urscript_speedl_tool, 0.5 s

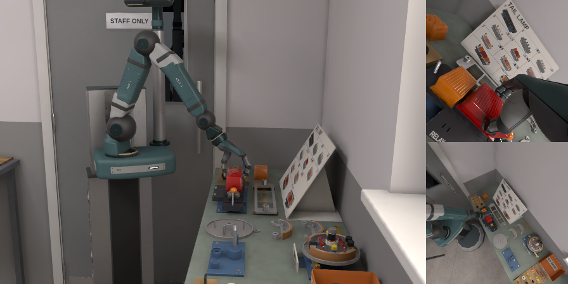R 88 541 1742, 0 99 -10, 100 0 -8, 50, tips 15 12 124, 24 77 125, 6 77 125. Base. Camera 627, 0 23 97, 100 -1 0

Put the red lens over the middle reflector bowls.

speedl(in_tool([0.003, 0.000, 0.027, 0.01, 0.00, 0.00]), a=5)
rq_move(161)
set_thumb([0.000, 0.000, 0.000])
set_index([0.000, 0.000, 0.000])
set_middle([0.000, 0.000, 0.000])
set_base([0.000, 0.000, 0.000])
